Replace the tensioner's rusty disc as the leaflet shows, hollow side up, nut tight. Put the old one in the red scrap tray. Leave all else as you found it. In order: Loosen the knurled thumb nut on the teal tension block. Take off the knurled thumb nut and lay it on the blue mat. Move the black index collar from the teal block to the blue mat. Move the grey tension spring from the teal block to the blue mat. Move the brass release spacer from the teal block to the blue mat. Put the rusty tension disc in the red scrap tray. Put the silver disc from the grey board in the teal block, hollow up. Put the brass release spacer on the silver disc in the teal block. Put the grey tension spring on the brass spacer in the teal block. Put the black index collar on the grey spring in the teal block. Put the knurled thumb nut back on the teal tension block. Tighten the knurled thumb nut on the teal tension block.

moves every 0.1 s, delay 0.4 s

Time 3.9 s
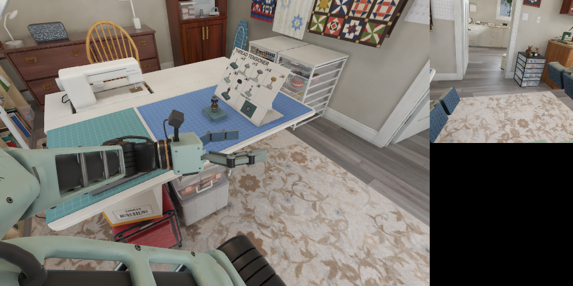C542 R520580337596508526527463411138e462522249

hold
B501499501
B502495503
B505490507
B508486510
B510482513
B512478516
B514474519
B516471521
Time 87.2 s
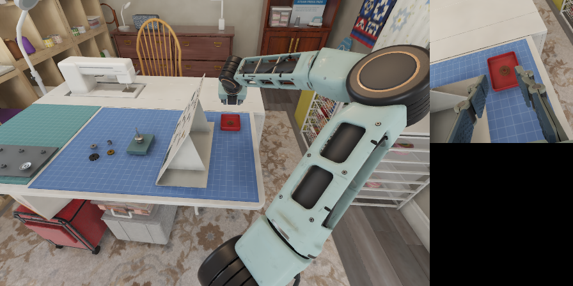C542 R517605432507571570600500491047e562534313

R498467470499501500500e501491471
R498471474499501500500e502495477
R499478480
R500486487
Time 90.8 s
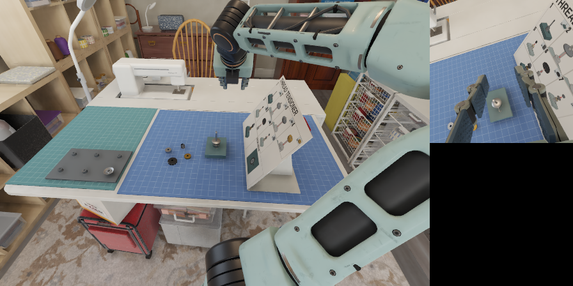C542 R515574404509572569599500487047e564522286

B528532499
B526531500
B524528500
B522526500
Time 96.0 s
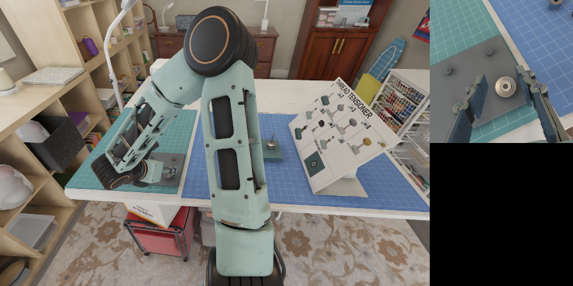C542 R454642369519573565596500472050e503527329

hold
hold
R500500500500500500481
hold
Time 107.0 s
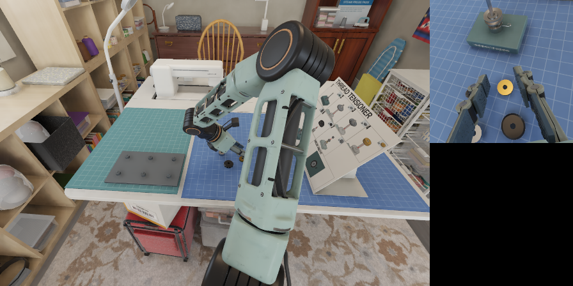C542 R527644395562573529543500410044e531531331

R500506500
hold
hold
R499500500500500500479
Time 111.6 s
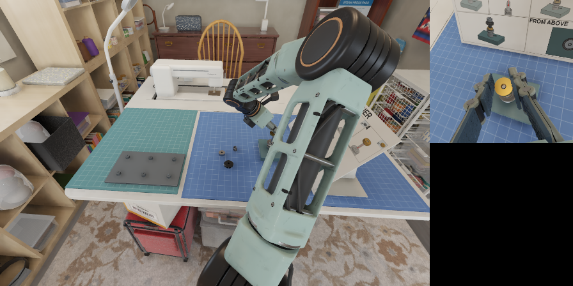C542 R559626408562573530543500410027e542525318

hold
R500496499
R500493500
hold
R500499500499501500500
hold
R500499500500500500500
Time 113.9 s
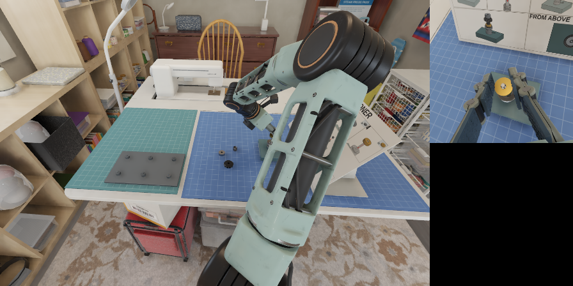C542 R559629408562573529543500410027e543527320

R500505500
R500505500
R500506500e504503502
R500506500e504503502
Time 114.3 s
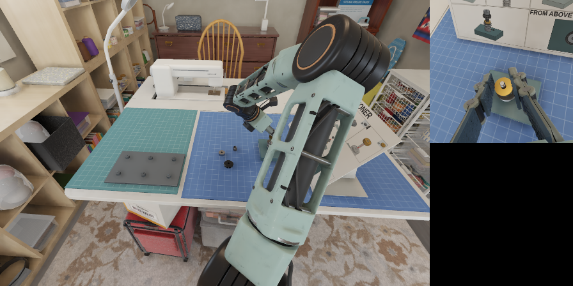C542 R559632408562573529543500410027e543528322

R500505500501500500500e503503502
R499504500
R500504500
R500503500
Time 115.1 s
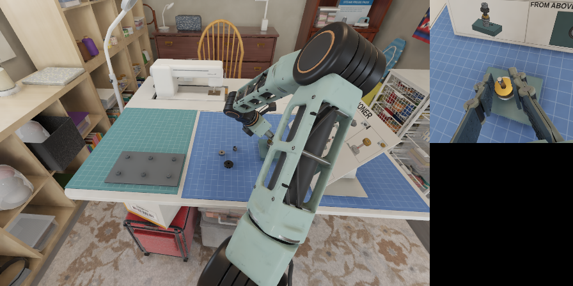C542 R559636408562573530543500410027e544530324

hold
hold
R500499500
R500494500
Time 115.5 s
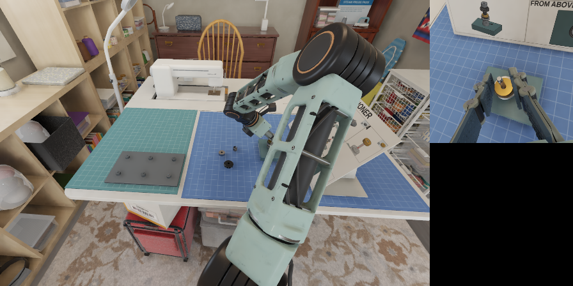C542 R559637408562573530543501410031e545531324

R500486500
R500476499
R497469500
R480476501
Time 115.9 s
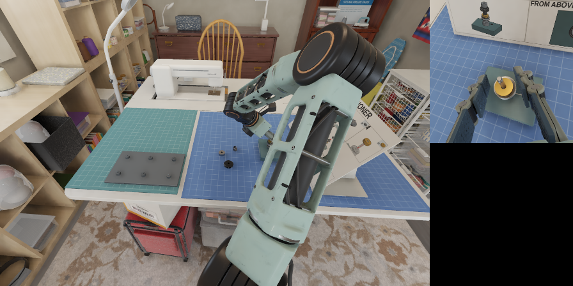C542 R559636408562573530543500410044e544530324

R461488502e487499506
R450500503e485506516
R448509503e482510523
R448516503e481514526
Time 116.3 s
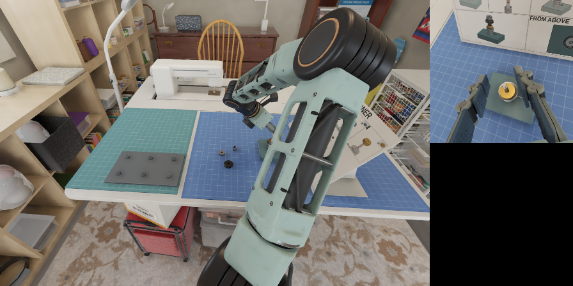C542 R558626408562573530543501410044e542526319

R452521503e481517528
R462527503e483520527
R472532502e487521524
R484529501e492517518
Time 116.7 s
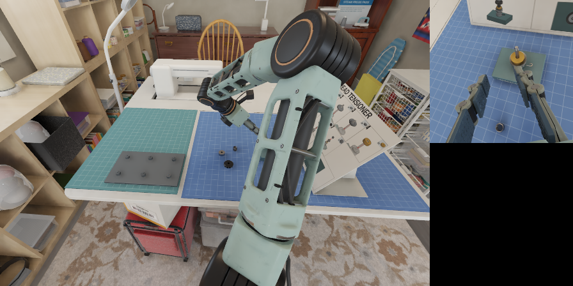C542 R536626409562573530543500410044e535527325

R494520501501499500500e497511511
R499510500
hold
hold
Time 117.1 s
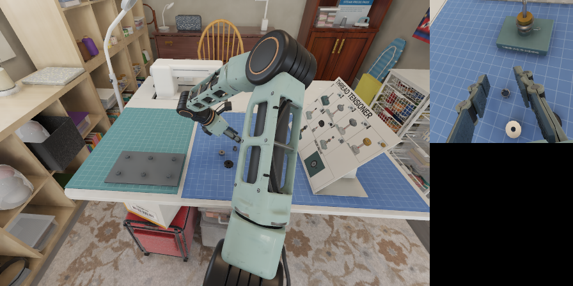C542 R521639409562573529543500410044e528535336

hold
R500504500500500500488
R500509500
R500513500
R500515500
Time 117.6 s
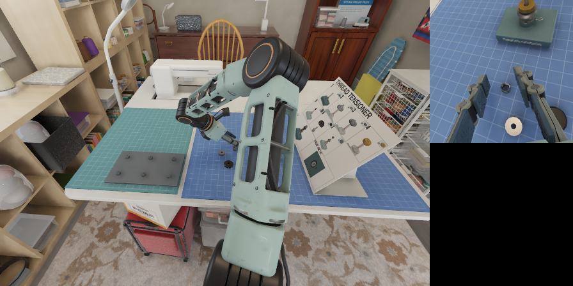C542 R520642410562572530543501410044e527538339

R500514501
R499510500
R499506500
R500502500
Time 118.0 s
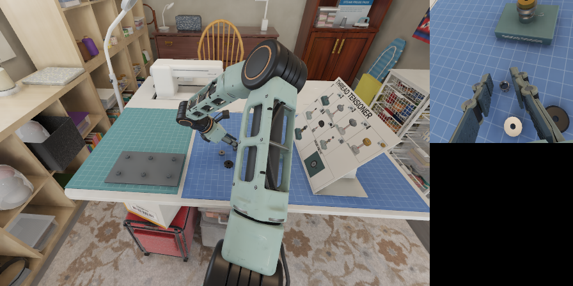C542 R520646410562572530543500410032e527540341

hold
hold
R500499500500500500478
hold
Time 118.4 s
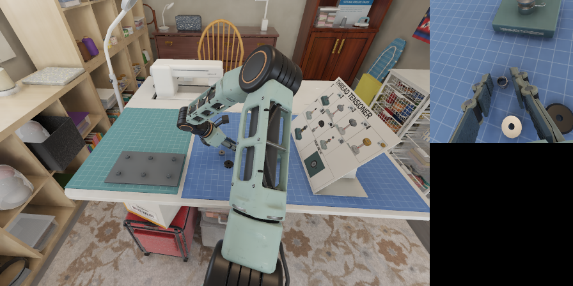C542 R520650410562572530543500410032e526543343

hold
hold
hold
hold
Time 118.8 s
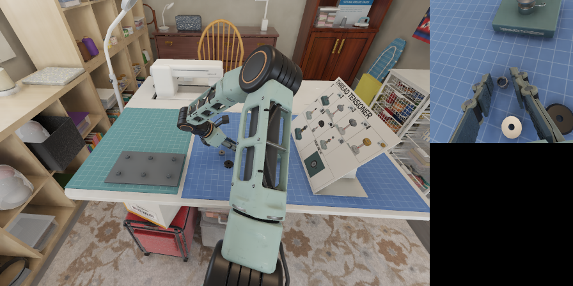C542 R520650410562572530543501410029e526543343

R500500500500500500493
hold
hold
hold
hold
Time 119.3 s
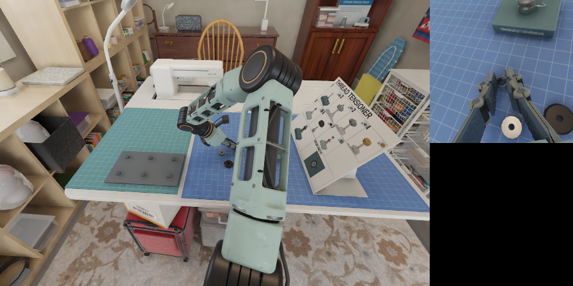C542 R520650410562572530543501410016e526542343

R500497500
R500491500
R500481500e503491493
R500472499e504486488
R501462499e502481483
R504456499e502478479
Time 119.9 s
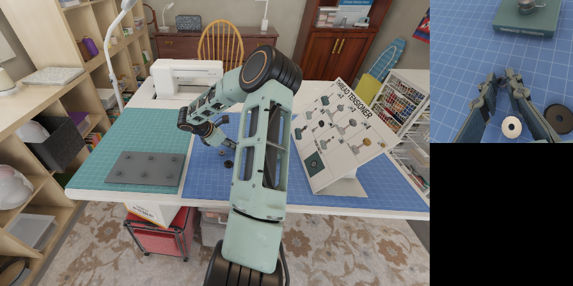C542 R520650410562572530543501410016e526542342

R514455499e506477475
R524461498e509479474
R535473497e513483475
R543483497e515487478
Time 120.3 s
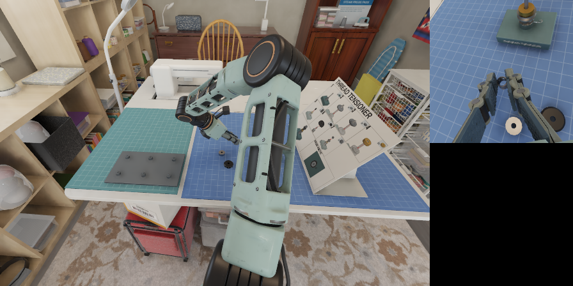C542 R520638410562572530543501410016e527536337

R548493497e516490481
R547498496499500499500e516494484
R544502496
R536505497
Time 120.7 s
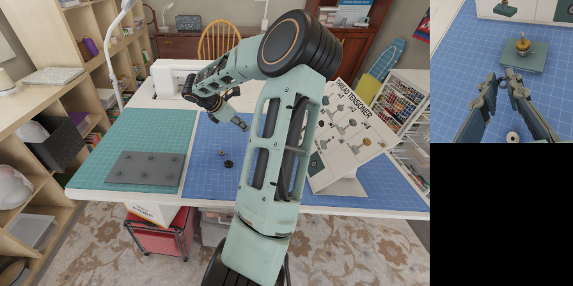C542 R530621409562572530543501410016e532526326

R525507498
R513508499
R506506499
hold
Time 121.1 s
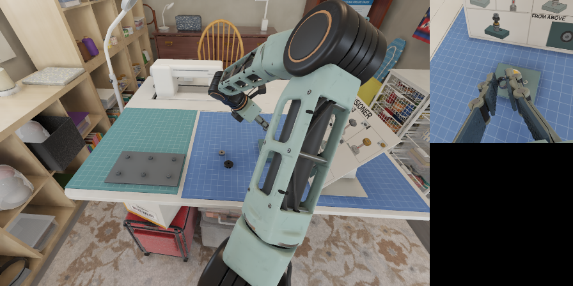C542 R550620407562572530543500410016e538523318

hold
hold
hold
hold
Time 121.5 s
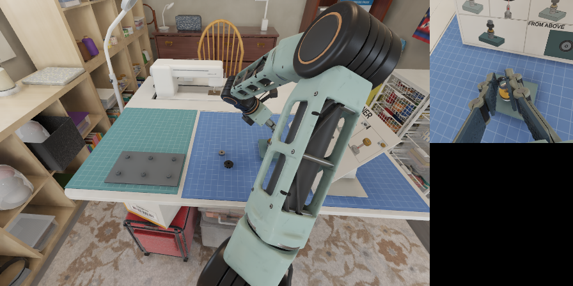C542 R558623407563572530543500410016e541524317

R499501501
R499503501
R500505500
R500505500
R500505500
R500505500500501501500
R500505500
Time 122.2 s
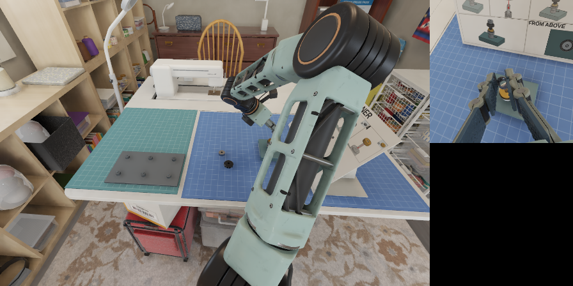C542 R558624407563572530543500410016e541524318

R500505500
R500505500
R500505500
R500505500
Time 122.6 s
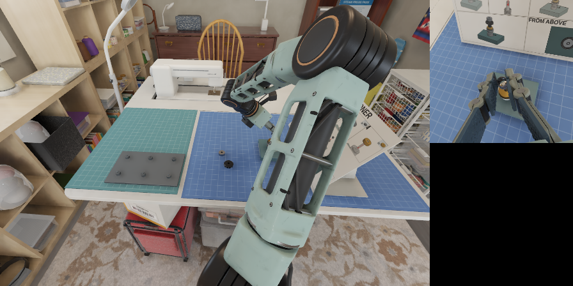C542 R557626407562572529543500410016e541525319

R500505500
R500505500
R500505500
R500505500
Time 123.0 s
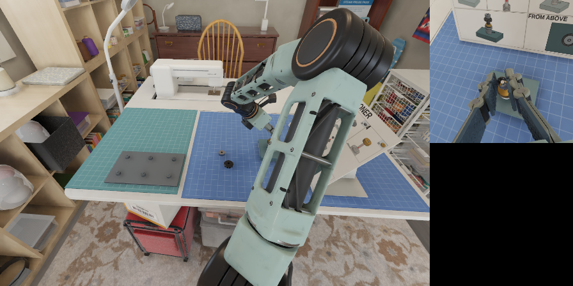C542 R558628407562573529542500409016e542526320

R500505500e504504502
R500505500
R500505500
R499505500
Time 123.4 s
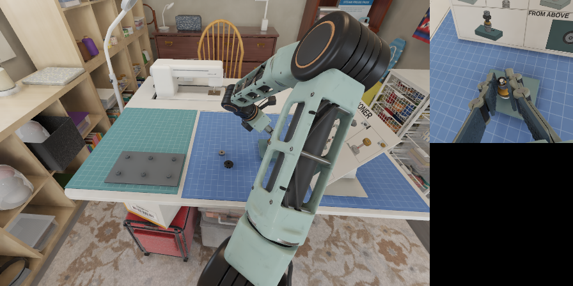C542 R558630407562573529542500409016e542527321

R500504500
R500503500
hold
hold
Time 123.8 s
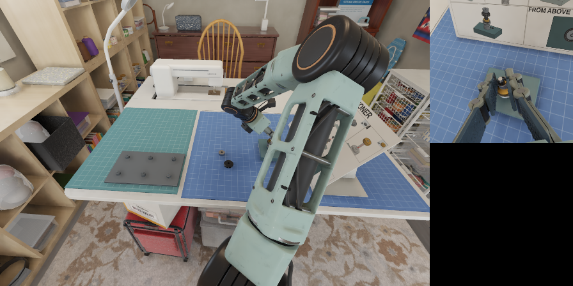C542 R558632407562573529542500409016e543528322

R500501500500500500536
hold
hold
hold
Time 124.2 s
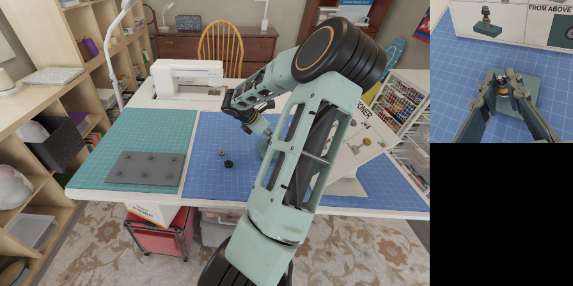C542 R557633407562572529542500409016e543529323

hold
hold
R500498500
R500493500
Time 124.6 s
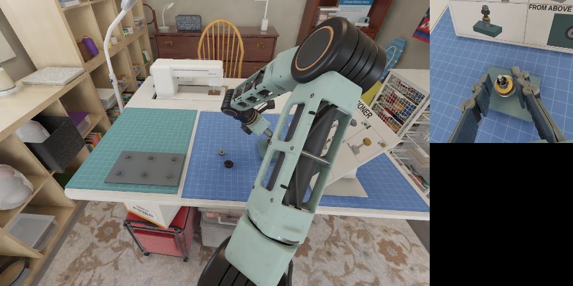C542 R557633407562572529542500409042e543529323

R500486500
R500479500
R490478496
R473484488e489489491
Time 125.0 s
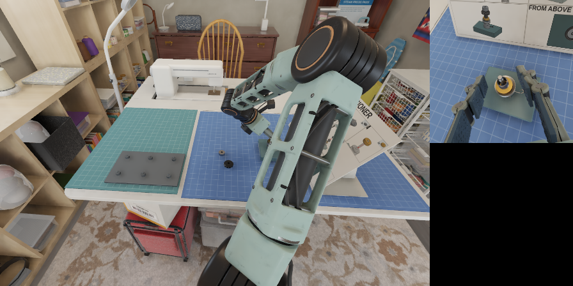C542 R557633407562572529542500409052e543529322

R459492483e487491496
R454501481499500501500e484495502
R452508480499500501500e483498506
R453510481e483501509
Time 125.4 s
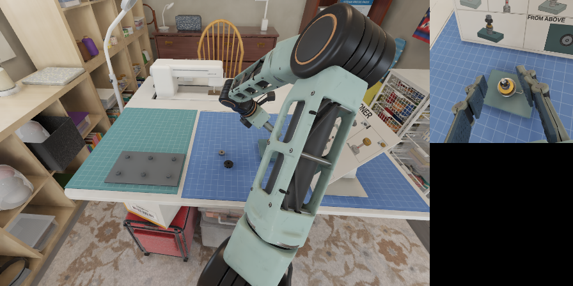C542 R554625406562573530543500409052e540524318

R452513481e483504513
R454517481e484507517
R460522483499500501500e486511520
R470529488
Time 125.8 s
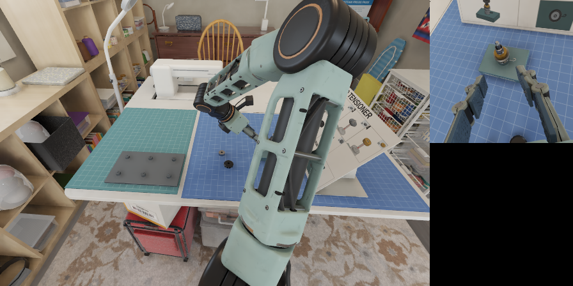C542 R534625397562573530543500410052e534522318

R482530493
R491524497
R497514499500500501500
hold
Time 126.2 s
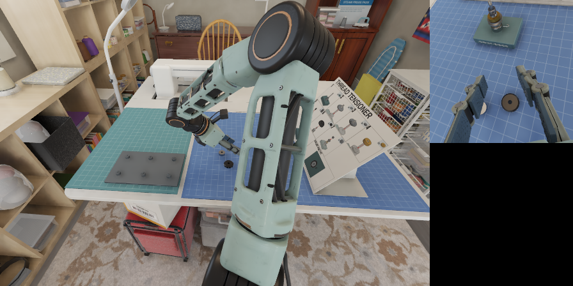C542 R515633389561573530543500410052e527525325

hold
hold
R500505500
R500510500
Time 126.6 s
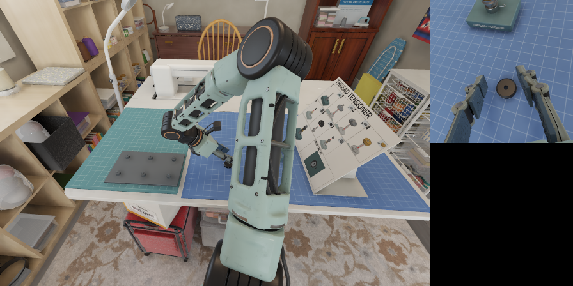C542 R512642388561573529543500410052e523530332

R500514501
R500516501
R500515500e501511510
R500512500
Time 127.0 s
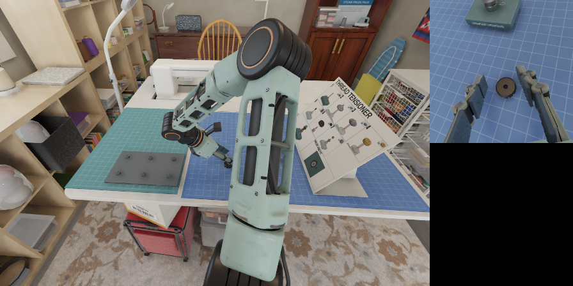C542 R512644388561574529543500410052e523531333

hold
hold
R500500500
hold
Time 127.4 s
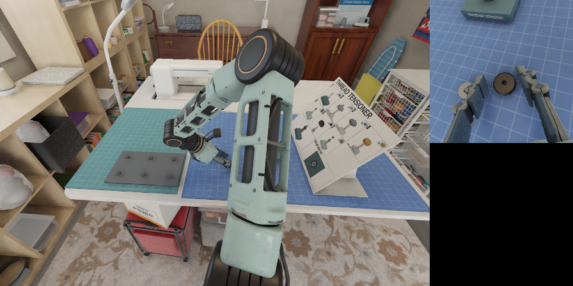C542 R512650388561574529543500410052e523535337

R500500500500500500480
hold
hold
hold
hold
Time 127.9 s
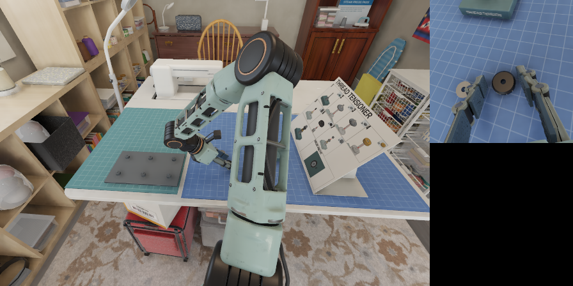C542 R512651388561574529543500410052e523536338

hold
R500500500500500500494
hold
hold
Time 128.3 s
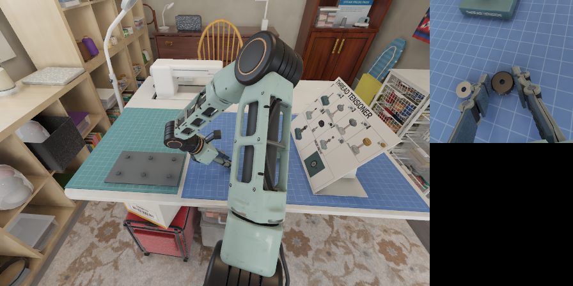C542 R512651388561574529543500410037e523536338

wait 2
R500496500
R500491500
R500481500
R501471500
R501461500e504479477
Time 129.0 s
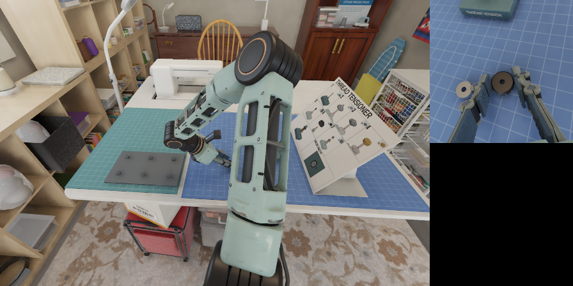C542 R512651388561574529543500410037e523536338

R504456501e506477473
R513457505e506478471
R523462509e508482472
R534473514e512488478
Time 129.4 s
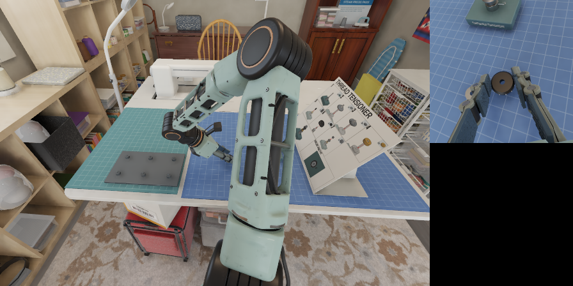C542 R512641388561574529543500410037e523530333

R541484517e514494486
R545493519e515499491
R545498518e516502495
R546499518e517504497
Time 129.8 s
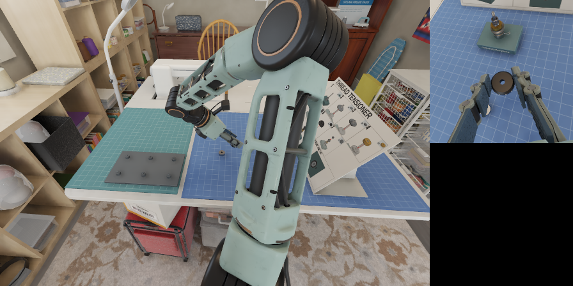C542 R519623391561574529543500410037e527521320

R546499518e517505499
R540502517e515507501
R534505514500500499500e513508504
R524508510
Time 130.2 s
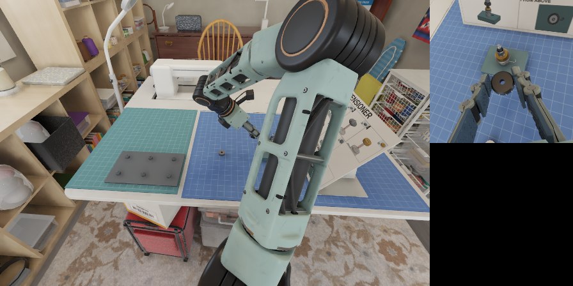C542 R539620399561574529543500410037e534520315

R513509505
R505505502
hold
hold
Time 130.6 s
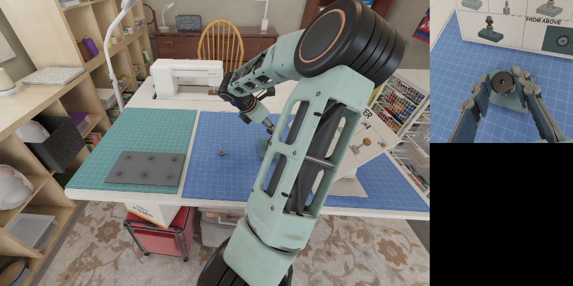C542 R556622406561574528543500410037e541523316

hold
R500502500
R500504500500500501500
R500505500
R500505500
R500505500
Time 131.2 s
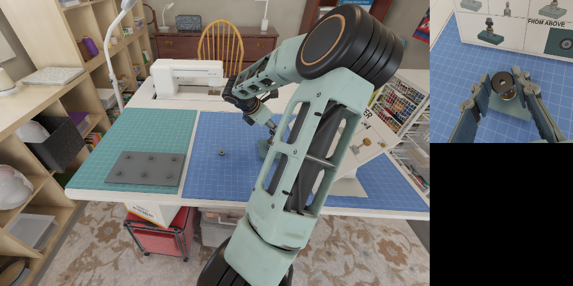C542 R558624407561574529543500410037e542524317

R500505500
R499505500
R499505500
R500505500
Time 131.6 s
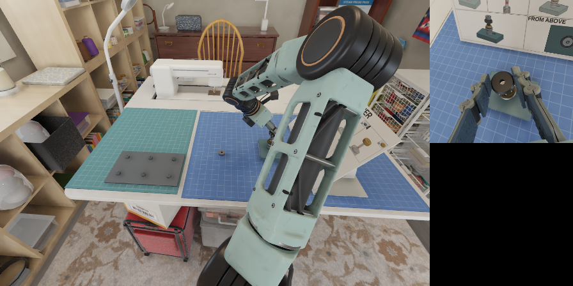C542 R558626407561574529543500410037e543525318

R500505500
R500505500
R500504500
hold
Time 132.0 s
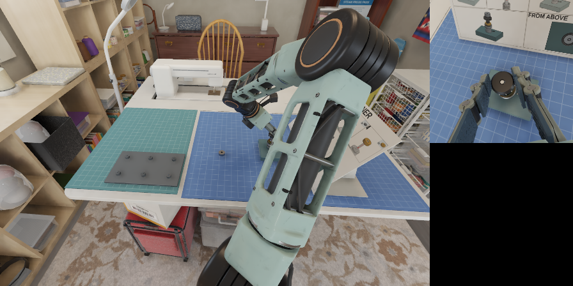C542 R558628407561574529543500410037e543526319

R500501500
hold
hold
R500501500500500500515
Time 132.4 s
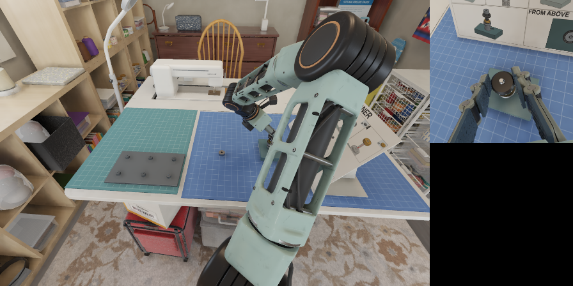C542 R558630407561574529543500410037e543527320

hold
hold
hold
R501498500
R500495500
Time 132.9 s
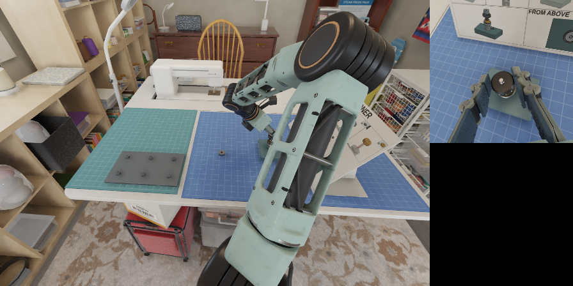C542 R557630407561574529543500410039e543527320

R500492500
R500489500
R492487499499500503500e501495493
R477487498496500508500e502496493
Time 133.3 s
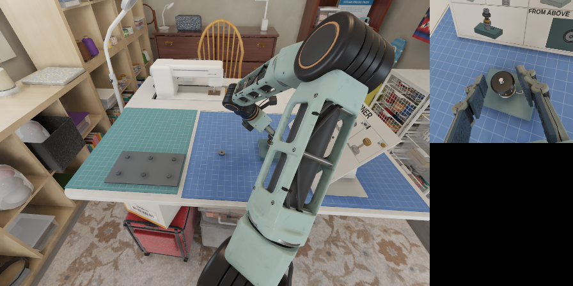C542 R558630407561574529543500410052e543527320

R466492498494500513500
R460500498493499515500
R458506497492499516500
R457508497492500516500e509511511
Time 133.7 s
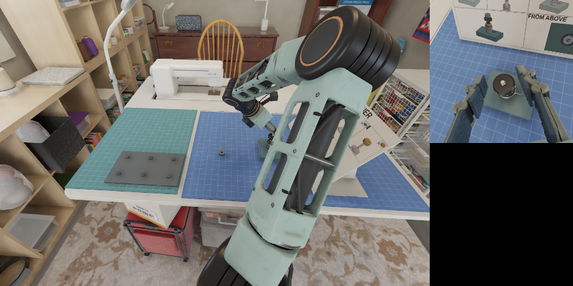C542 R556626407559575529543500410052e543525318

R456509498492500517500e510514513
R457509497492499517500e509515513
R458511497492499516500e508517515
R458515497492500516500
